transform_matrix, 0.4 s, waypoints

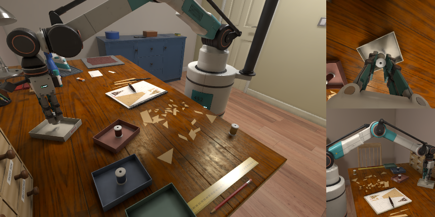R 737 -416 73, 0 0 -100, -30 -95 0, 25. Camera 990 154 425, -76 -36 -53, -45 89 5
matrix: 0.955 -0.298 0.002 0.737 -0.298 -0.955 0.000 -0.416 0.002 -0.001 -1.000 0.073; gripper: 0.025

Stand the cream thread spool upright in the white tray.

matrix: 0.957 -0.291 0.002 0.737 -0.291 -0.957 0.001 -0.416 0.002 -0.001 -1.000 0.053; gripper: 0.020
